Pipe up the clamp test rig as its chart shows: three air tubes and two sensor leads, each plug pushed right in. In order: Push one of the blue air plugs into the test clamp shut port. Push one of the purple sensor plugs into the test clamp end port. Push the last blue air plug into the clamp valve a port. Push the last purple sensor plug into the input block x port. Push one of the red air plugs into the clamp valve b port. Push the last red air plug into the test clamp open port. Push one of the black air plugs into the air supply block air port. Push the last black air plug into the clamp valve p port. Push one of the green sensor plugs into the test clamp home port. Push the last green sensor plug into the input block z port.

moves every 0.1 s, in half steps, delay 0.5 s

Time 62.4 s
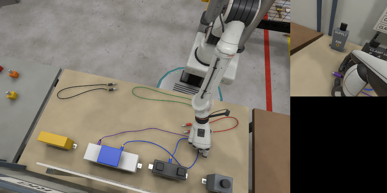C565 R579765299532594492473500404013t525542654i525591656m509561605r486557594l470555585e578616387

Rt500504500i500497499m500500495r500500496l501501496
Ri500498500r500501496
Rt499503500i500498500m500500496r500501496l500501497
Rt499503500i500497500m500500496r500501496l500501497
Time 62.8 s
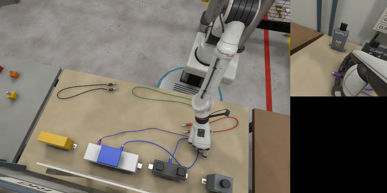C565 R579765300532594492473500404009t525544653i525588655m509561602r486557591l470555582e578616387

Rt499503500i500497500m500500496r500501496l500501497
Rt500506500i501495499m500501496r500501496l500501497
Rt500506499i501495498
Rt500508499i501493498m500502498r499502498l500501498
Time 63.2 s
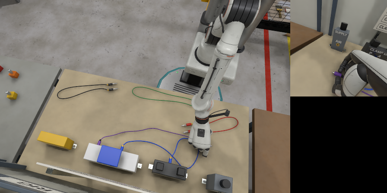C565 R580765300532594492473500404003t526548652i526584654m509561596r486558586l470556578e578616387

Rt500507498l500501499
Rt500507498i501493498m500501499r499502499
Rt500508498i501492497
Rr500501499
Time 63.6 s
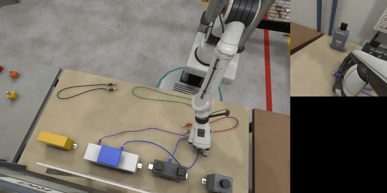C565 R580765300532594492473500404000t525551652i526582654m509562591r486559581l469558574e578616387

R501492503t501514494i502487493m500500501r500500501
R501472503t502522490i504480489
R500448500t503520490i504481489m500501500r500501500
R499428502t502516493i503484492m500500499r500501498
R499428502t503519491i504482490m500500499
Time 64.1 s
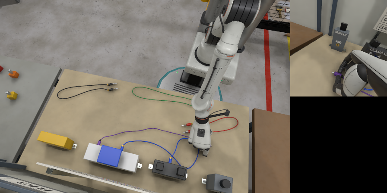C565 R579765300532594491473500404000t525552653i526581655m509564589r486561580l469559572e578616387

R499442502t503521489i504480488
R499464502t503522488i504479487
R499484502t503523488i505478487
Rt503521489i503479488
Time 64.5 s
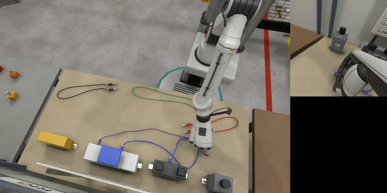C565 R580757299532594491473500404000t525553653i526581655m509564590r486561580l469559573e580613391

Rt502517491i502483491m500501498r499501499l500501499
Rt502513494i502487494m500501497r499502498l500501498
Rt502510496i502490496m500501498r499501498l500501499
Ri502490495m500500501r500500499
